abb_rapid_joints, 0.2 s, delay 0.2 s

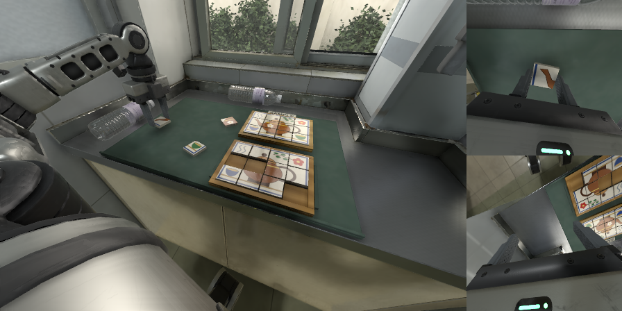R joints 145 21 -113 80 -41 101 -128, 399 -99 261, 0 0 -100, 0 100 0, 110. L joints 86 89 -70 96 92 -106 -82, 350 505 47, 0 0 -100, 100 2 0, 46. Torso joints 217. Base. Head 34 42. Camera 109 47 297, 61 42 -67, 56 -83 0
T_ROB_R: MoveAbsJ [145.3,21.3,-112.9,79.6,-40.7,101.0,-127.6], vmax, fine, tool0;
T_ROB_R: g_MoveTo 110.0;
T_ROB_L: MoveAbsJ [86.4,89.2,-70.4,96.1,91.6,-106.0,-81.6], vmax, fine, tool0;
T_ROB_L: g_MoveTo 46.2;
Set_torso [217.1];
Set_base [0.0,0.0,0.0];
Set_head [34.4,42.0];

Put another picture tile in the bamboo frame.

T_ROB_R: MoveAbsJ [145.1,21.6,-113.1,80.3,-40.9,100.4,-127.3], vmax, fine, tool0;
T_ROB_L: MoveAbsJ [89.8,83.8,-70.2,110.8,97.1,-108.5,-86.3], vmax, fine, tool0;
T_ROB_L: g_MoveTo 40.1;
Set_torso [220.7];
Set_base [-0.1,0.0,0.0];
Set_head [34.3,42.0];
